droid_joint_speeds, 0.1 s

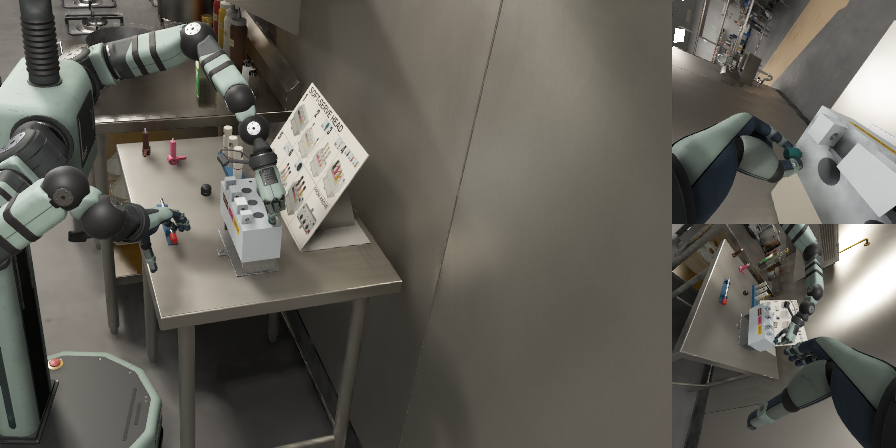R joints 126 102 95 111 84 -43 -137, 344 -383 1133, 33 16 -93, 31 91 27, 81, tips 13 -10 103, 18 89 104, 3 90 105, -11 90 102. L joints 112 7 65 83 34 -9 -81, 544 -84 1008, 19 7 -98, -29 96 1, 7, tips 12 -25 104, 13 -52 105, 6 -38 52, -8 -35 47. Torso joints 764. Base. Camera 501 -1496 1954, 11 82 -56, 99 -6 10

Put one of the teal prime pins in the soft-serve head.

[0.00, 0.00, 0.00, 0.00, 0.00, 0.00, 0.00, 0.00, 0.000, 0.000, 0.000, 0.000, 0.000, 0.000, 0.000, 0.000, 0.000, 0.000, 0.000, 0.000, 0.06, -0.01, 0.02, 0.00, 0.03, -0.04, 0.03, 0.86, 0.000, 0.032, 0.000, -0.005, -0.036, 0.004, 0.000, 0.005, 0.010, 0.000, 0.004, 0.010, 0.001, 0.000, 0.000, 0.00]
